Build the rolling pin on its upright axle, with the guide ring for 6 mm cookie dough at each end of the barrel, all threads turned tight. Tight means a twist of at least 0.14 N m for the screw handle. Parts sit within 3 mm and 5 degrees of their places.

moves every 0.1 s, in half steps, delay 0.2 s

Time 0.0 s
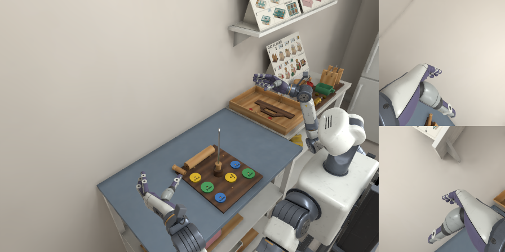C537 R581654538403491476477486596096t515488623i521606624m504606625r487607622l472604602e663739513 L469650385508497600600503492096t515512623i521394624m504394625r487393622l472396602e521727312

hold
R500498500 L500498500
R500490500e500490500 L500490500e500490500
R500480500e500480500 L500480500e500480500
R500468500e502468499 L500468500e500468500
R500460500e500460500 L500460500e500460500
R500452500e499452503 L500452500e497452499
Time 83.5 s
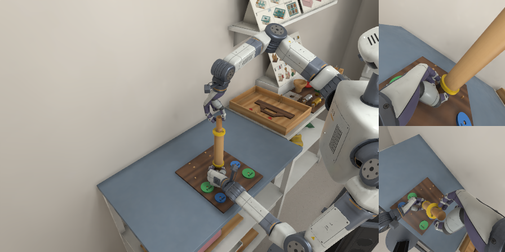C537 R522659470541590482418544537036t515521624i524573625m507572625r490540566l478540559e583596527 L522732468520538590598500478010t515473624i515439625m507455563r490458556l478459551e581704351

R502502493500376500500e489530504
R505500492498378501500
R506500493498376501500e487528500
R507500495500376500500e486524497
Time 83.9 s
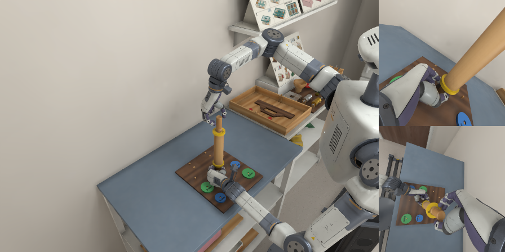C537 R522659470540590520419544461036t515521624i524573625m507572625r490540566l479539560e581602528 L522732468520538590598500478010t515473624i515439625m507455563r490458556l478459551e581704351

R507500497500376500500e485522493
R509502497500376500500e485524493
R510500498500376500500e484522491
R510500503500376500500e486518492
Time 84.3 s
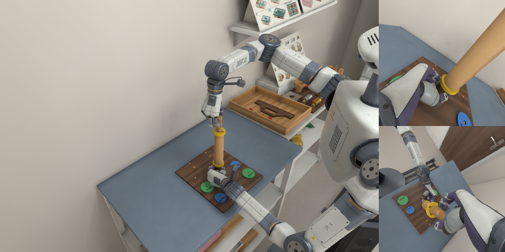C537 R522658470511590543477544413036t515521624i524573625m507572625r490540566l479539560e578607526 L522732468520538590598500478010t515473624i515439625m507455563r490458556l478459551e581704351

R508500505500376500500e489516493
R506500504500390500500e492512495
R506502504499414498500
R503500503500448500500
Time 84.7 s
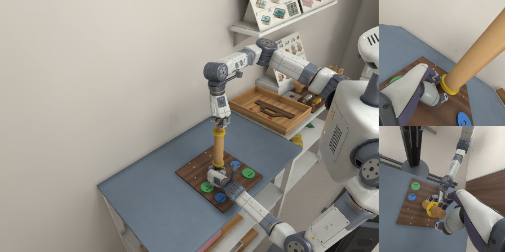C537 R522658470474590536551544426036t515521624i524573625m507572625r490540566l479539560e576610525 L522732468520538590598500478010t515473624i515439625m507455563r490458556l478459551e581704351

R501500502500476500500
hold
hold
Rt500504500i500496500m500495500
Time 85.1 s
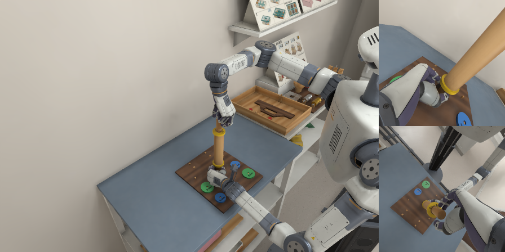C537 R523658470464590526572544447036t515521624i524573625m507572625r490540566l479539560e575611525 L522732468520538590598500478010t515473624i515439625m507455563r490458556l478459551e581704351

hold
Rt500504500i500496500m500495500
Rt500503500i500496500m500496500
Rt500503500i500496500
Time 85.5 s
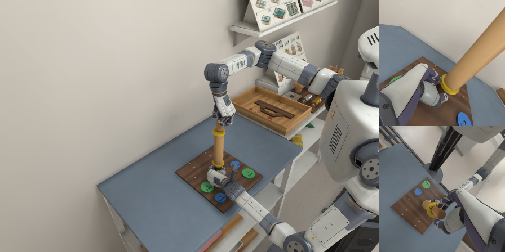C537 R523658470464590526572544446029t515525624i524569625m507568625r490540566l479539560e575611525 L522732468520538590598500478010t515473624i515439625m507455563r490458556l478459551e581704351

Rt500499500i500501500m500499499
Rt501513497i499495499m499493497r500501499l500500499
Rt502526492i498489497m499488495r500500497l500500497
R500500500500506500500t503531489i498486496m499485494l501500497
R497502499500538500500t503528490i499488496r500500497
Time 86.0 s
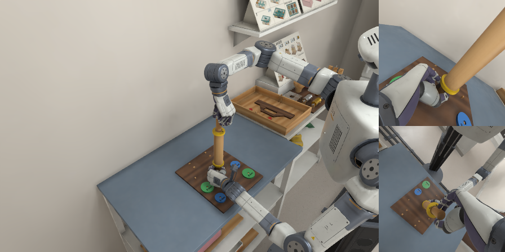C537 R523658470465590526572544446025t515526624i523566625m506567625r490540565l479539559e575611525 L522732468520538590598500478010t515473624i515439625m507455563r490458556l478459551e581704351

R495502498500576500500t503526491i499488496m500484494r500500497l501501497e505488502
R494502496502604499500t502524492i499489497m500485495
R493502498503616501500t502521493i499491497m499487495r500500497
R491502499503620501500t502519494i499493498m499488496r500500497l500500498e514482508
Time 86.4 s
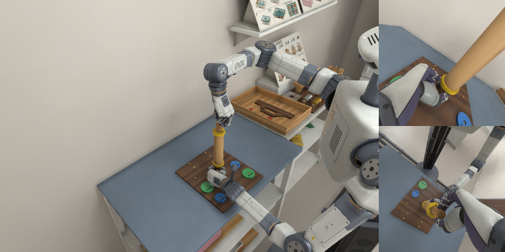C537 R523658470477590536550543424023t515528624i524565625m507567625r490540561l479540555e576609525 L522732468520538590598500478010t515473624i515439625m507455563r490458556l478459551e581703351

R492502501503624501500t502516496i499494499m499490497l500500498e516478509
R493502503503622501500t502514496i499495499r500501498l500500498e518474508
R491502505501624502500t502513496i499495499m500491497l500501498e518474508
R492502507500622500500t502513497i499496499r499501499e517472506
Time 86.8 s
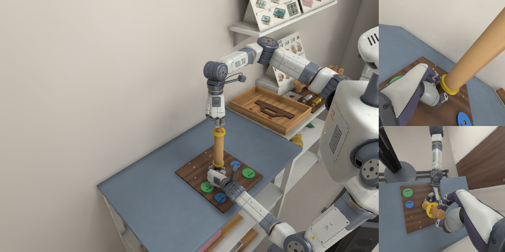C537 R522658470507590543486544411023t515527624i524565625m506567625r491540559l479540553e578607526 L522732468520538590598500478010t515473624i515439625m507455563r490458556l478459551e581704351

R495502508502622499500t502512497i499497499r499501499e516472503
R497500510502622499500t502514497i499496499l500501499e515470501
R499500509502622499500t503515496r500501499e514470497
R499502509500624500500t503516496i499495499m500491497r500501499e511470494
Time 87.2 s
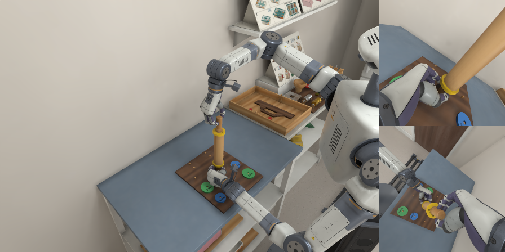C537 R522659470539590519419544461024t514526624i524565625m506566625r490541557l479541551e582600528 L522732468520538590598500478010t515473624i515439625m507455563r490458556l478459551e581704351

R501502508500620500500r500502499e507470491
R503500507502598499500t502515496e505476490
R502502506501572497500e500484489
R501502504499560498500
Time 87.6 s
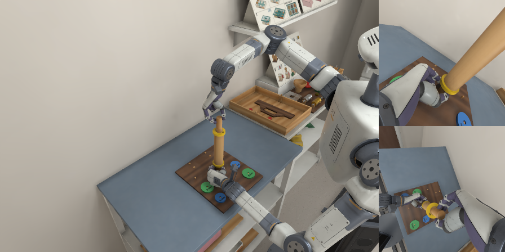C537 R522659471540590483417543535024t515527624i524565625m507567625r490543556l478542551e585594527 L522732468521538590598500478010t515473624i515439625m507455563r490458556l478459551e581704351

R501502502499554498500t502514497i499496499
R503502501499534498500
R502502499499514498500t502513497
Rm499492497
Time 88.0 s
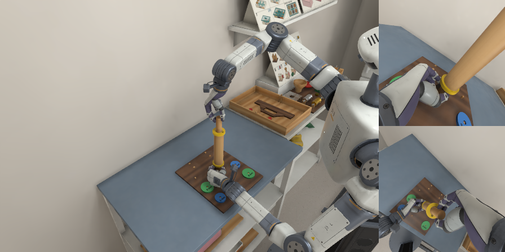C537 R522659471531590470435543563024t515527624i524565625m507566625r490543556l478542551e585593526 L522732468521538590598500478010t515473624i515439625m507455563r490458556l478459551e581704351

Rt503512497 Lt507463484i507533484
Ri499497499
Rt501506499i500498500m500496499
Rt499500500i501500500m501500500
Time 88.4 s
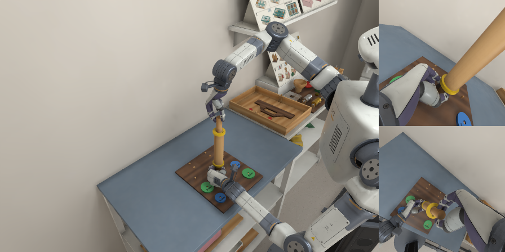C537 R522659471529590468440543567024t514527624i523565625m506566625r490543556l478542551e585592526 L522732468521538590598500478010t515473624i515439625m507455563r490458556l478459551e581704351

Rt500498500i500502500m500502500
Rt500496500i500504500m500505500
Rt501494500i499508500m500508500r500499502l500499501
Ri500507500m500506500r500496504l500498505
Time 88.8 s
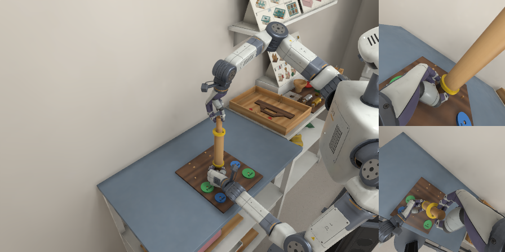C537 R522659471530590468440544567027t514525624i524567625m506567625r490543556l478542551e584593526 L522732468520538590598500478010t515473624i515439625m507455563r490458556l478459551e581704351

Rr500499505l500499504
Rt500499500i500501500r500499503l501498504
R501500502495498508500r500501504l501499504
R503502503486494525500l501499504
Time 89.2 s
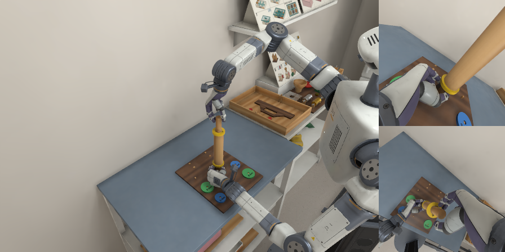C537 R522659471530590468440544567040t515519624i524574625m506574625r490541560l478540555e584593526 L522732468520538590598500478010t515473624i515439625m507455563r490458556l478459551e581704351

R507504506476490543500r500501503l500501503
R509508507465486556500r500500502l500500502e586546587
R508512505455484562500e598568591
R507516502450482561500r500499501e600584584
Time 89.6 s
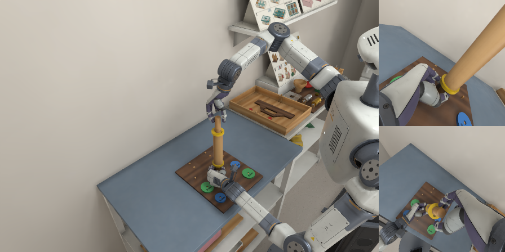C537 R522659470517590461431539560040t515519624i524574625m506574625r490541564l479539558e591596533 L522732468521538590598500478010t516473624i515439625m507455563r490458556l478459551e581704351

R504518499447484558500r500499501
R502518495441484554500
R502516495447486546500
R500510496457488533500
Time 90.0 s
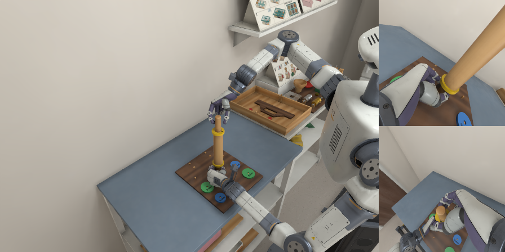C537 R522662469485569429410520538040t515519624i524574625m506574625r490541565l478539560e613616552 L522732468520538590598500478010t516473624i515439626m507455563r490458556l478459551e581704351

R498508494466492523500
R498506494471492519500
R498508494471492519500
R498506494470494518500
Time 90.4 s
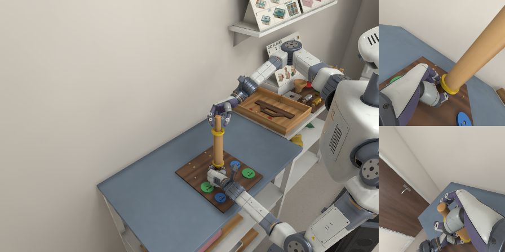C537 R522663467479542411404508527040t515519624i524574625m506574625r490540566l478539560e619627554 L522732468520538590598500478010t516472624i515439626m507455563r490458556l478459551e581704351

R500506494470494516500 Lt505464484i507533483
R499502498477496513500t500506500i500496500m500495500
hold
Ri500496500m500495500
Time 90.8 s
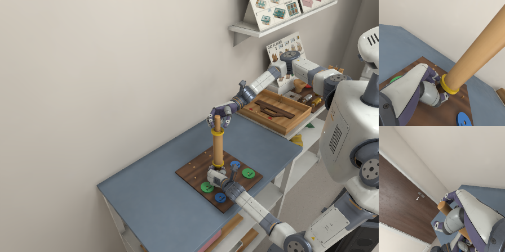C537 R522663465480521404402501521039t515519624i523574625m506574625r490540566l478539560e621641554 L522732468520538590598500478010t516472624i515439626m507455563r490458556l478459551e581704351

Rt500505500i500496500m500494500
Rt500504500i500496500m500495500
Rt500504500i500496500m500494500
Rt500505500i500496500m500494500
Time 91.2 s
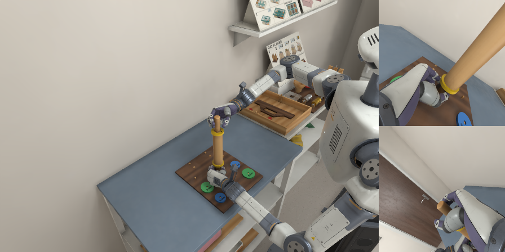C537 R522663466480518404402500520026t515526625i523568625m506567626r490540566l478539560e621642554 L522732468520538590598500478010t516472624i515439626m507455563r490458556l478459551e581704351

Ri500496500m500494500
Rt500504500i500496500m500494500
Rt500505500i500495500m500494500
Rt500505500i500495500m500494500
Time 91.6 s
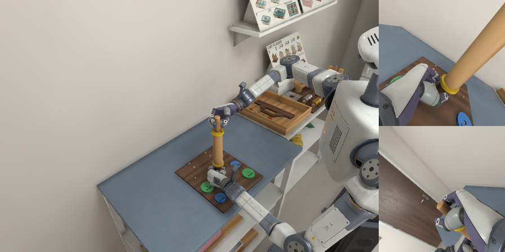C537 R522663466480518404402500520016t515531625i524564625m506561626r490540566l478539560e621642554 L522732468520538590598500478010t516472624i515439626m507455563r490458556l478459551e581704351

Rt500505500i500495500m500494500
Rt500505500i500495500m500495500
Rt500505500i500495500
R499500496498502501500i500499500
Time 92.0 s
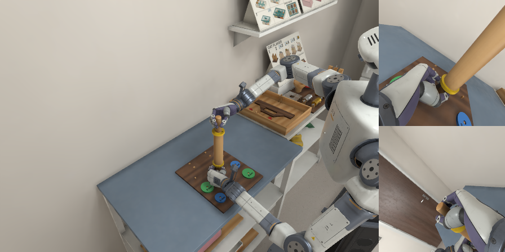C537 R522663466480518404402500520003t515537625i524558625m506553626r490540566l478539560e621642554 L522732468520538590598500478010t515472624i515439625m507455563r490458556l478459551e581704351

R498500494498508501500t501514495i498493497m499494496r500500499l501500499
R500502496500514500500t503527487i497486494m499488492r500500497l501500497
R501502497502518499500t505536479i496481491m498483489
R499502498500520500500t504533482m500485491r500500497
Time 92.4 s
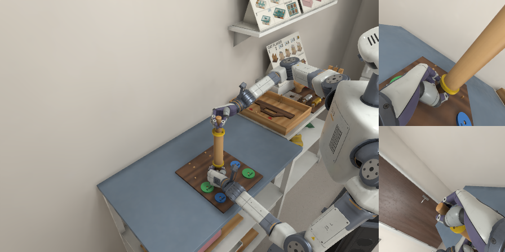C537 R521663465477517404403500524000t515540624i523556625m506549625r490541565l479539559e623650553 L522732468520538590598500478010t515472624i515439625m507455563r490458556l478459551e581704351

R495502498498528501500t504530484r500500497l501501497
R493502498498536501500t503529485r500500497
R494502500497540499500t503529484m499488493r500500497
R496502501497540499500l500500498
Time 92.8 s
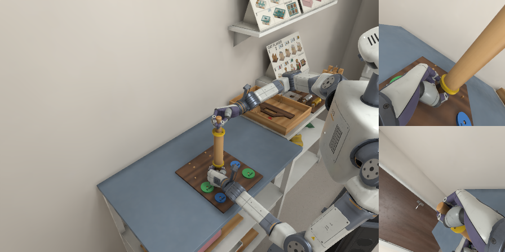C537 R521663464464518408407499536000t516544622i522554624m505547623r490542562l479539556e626663549 L522732468520538590598500478010t515472624i515439626m507455563r490458556l478459551e581704351

R496500501497540499500r500501497l500500498
R496500501498540501500
R496500500498540501500
R496500500498540501500t501528485r500500498l500501499 Lt506465484i507534482
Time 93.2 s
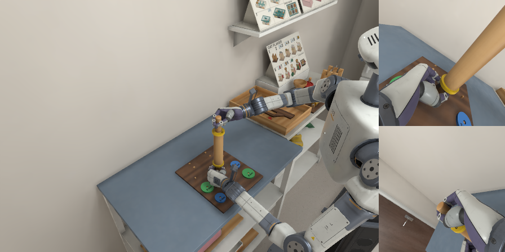C537 R519663466438518423422500563000t517544622i522554624m506546623r490543559l479540553e627686534 L522732468521538590597500478010t515472624i515438626m507455563r490458556l478459551e580703351

R496500500498540501500e476562419
R496500500498540501500
R496500500496540501500
R497500497496540501500m499490494l500501499e469544411
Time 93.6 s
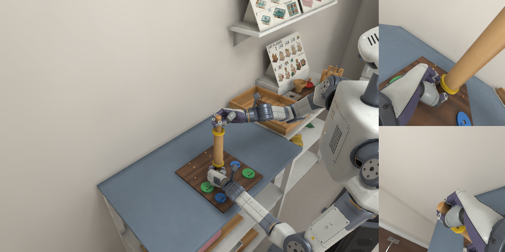C537 R518663467420518443442499581000t516545622i522554624m506546623r490545558l479541552e624698519 L522732468521538590597500477009t514471623i515438626m507455563r490458556l478459551e580703351

R497500497498542501500
R497500497498538501500
R496500495496524501500
hold
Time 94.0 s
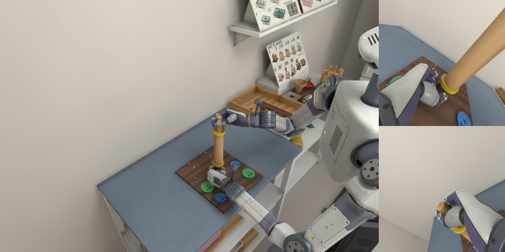C537 R517663469409518463463499593000t516544622i522553624m505545622r490545558l478541551e620704507 L522732468521538590597500477009t514471623i516437626m507455563r490458556l478459551e580703351

hold
Rt500527485r500499499 Lt507468487i506534483
Rt500513494i500493497m500496497r500499500 Lt504484495i503518494
Rt500499500i500501500m500501500r500500501 Lt500501500i499500500
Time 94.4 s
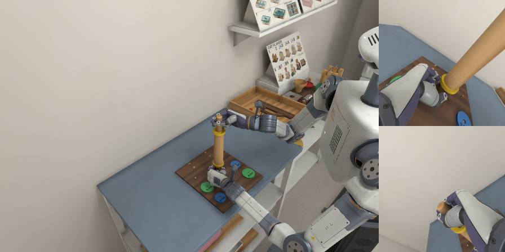C537 R517663469406518473472499596000t516544622i522553624m505545622r490545558l478542551e618707501 L522732468521538590597500477009t514471623i516437626m507455563r490458556l478459551e580703351

Rt500498500i500503500m500502500r500500501 Lt500502500i499498500
Rt500496500i500504500m500504500r500500501 Lt500504500i499496500
Rt499487501i500513501m499518502r500499501l500499501 Lt501510500i500487499m500501503r500501502l500501502
Rt498474502i501521502m500527502r500496505l500499503 Lt501512501m500502504r500501504l501503503
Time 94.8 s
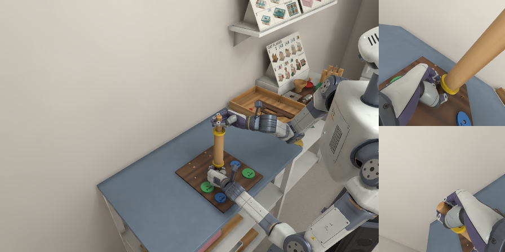C537 R517663469405518473473500596000t517542622i522555624m505547623r490546559l478542551e617707500 L522732468521538590597500477013t513474623i515436626m507455563r490458556l478459551e580703351

Rt499479502i501516502m501522502r500497504l501497504 Lt501509501i500492499m500502507r500503505l500502505
Rt499488501i501509500m502513501r500497505l501499505 Lt501501501i500498500m500501507r500501506l500501503
Rt500497500r500498503l500500503 Lm500499506l500500502
Rr500498503l500500503 Li500501500m500499504r500499503l501500502
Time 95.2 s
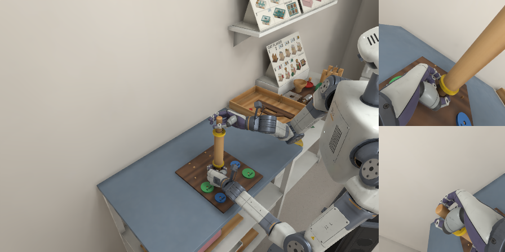C537 R517663469405517473473501596039t515519624i523574626m505572625r490542563l479539554e617707500 L522732468520538590598500478029t514485624i515424625m507457569r490460561l478461555e581704352

Lr500500502
Rt500499500i500501500m500501500r500499502l500500502 Lt500501500i500499500r500500502
R508484504502500499500t500491500i500509500m500510500l500500502 L496500482t500509500i500491500l500500502
R522460507501498497500e483490513 L490498455
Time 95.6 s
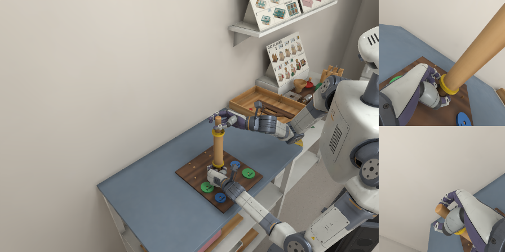C537 R517663468405517473473501596042t515518624i523575625m506575625r490540566l479539558e617707500 L522732468520538590598500478026t515482624i515425625m507457574r490460565l479461557e581704352

R526444514505488490500m500507500r500501500e470478533 L482486423494500502500t500507500
R520440520510476481500r500501499e459462556 L480468401486500503500
R512442527514468475500e453448569 L479450399482500504500
R506446532515466473500e454438572 L480440407484500504500
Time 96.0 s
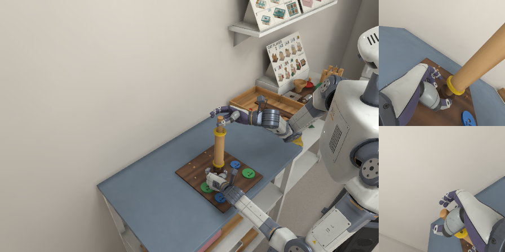C537 R520657470407520470470500595058t515510624i523583625m506584625r490540567l478539560e614705503 L520731460520539590598500478039t515490624i515416625m507457574r490460566l479461559e579701344

R501450536515464471500e457432574 L484446429490500502500
R496452540515464471500e462428570 L490460450494500500500
R495448549511470477500e470432562 L496476472
R495444562507478485500 L496484484
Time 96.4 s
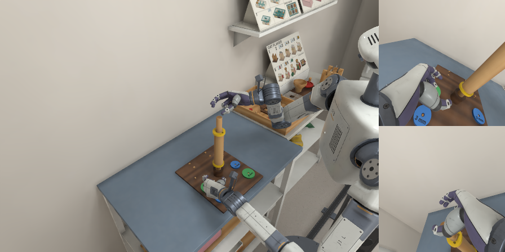C537 R522645476424543451446498584059t515509624i523584625m506584625r490540566l478539560e603689520 L516720440519549585598500479039t515491624i515416625m507457574r490460566l479461559e580696327

R497450561504488492500 L497492493
R500464547 L499496498
R500478530
R501488519
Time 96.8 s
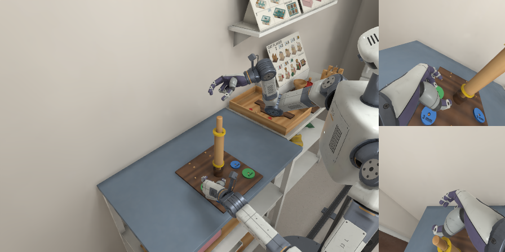C537 R522635488435552444435500576059t515509624i523584625m506584625r490540566l478539560e601680529 L515717437519550585598500478039t515491624i515416625m507457574r490460566l479461559e580695325

hold
R499500503
hold
R500500500
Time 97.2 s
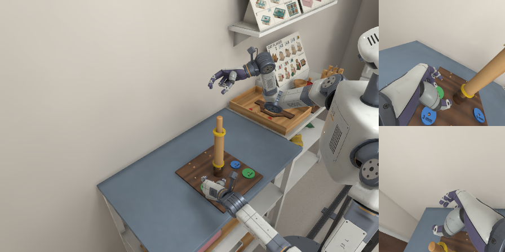C537 R522633491435552444435500576059t515509624i523584625m506584625r490540566l478539560e601679530 L515717437519550585598500478039t515491624i515416625m507457574r490460566l479461559e580695325

hold
hold
hold
hold
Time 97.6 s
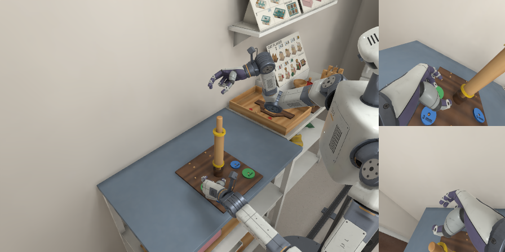C537 R522633491435552444435500576059t515509624i523584625m506584625r490540566l478539560e601679530 L515717437519550585598500478039t515491624i515416625m507457574r490460566l479461559e580695325

hold
hold
hold
hold
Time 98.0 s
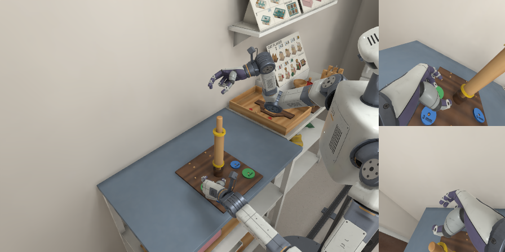C537 R522633491435552444435500576059t515509624i523584625m506584625r490540566l478539560e601679530 L515717437519550585598500478039t515491624i515416625m507457574r490460566l479461559e580695325

done
